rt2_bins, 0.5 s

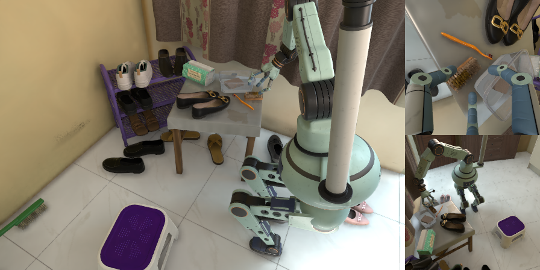R 242 -482 551, 50 18 -85, 69 -68 25, 67, tips 0 -42 147, 36 21 147, -36 21 146. Camera 109 763 1348, 24 -68 -69, -94 -34 1

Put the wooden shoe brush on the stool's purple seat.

0 139 131 97 131 124 136 168 128 138 128 120 123 128 136 123 128
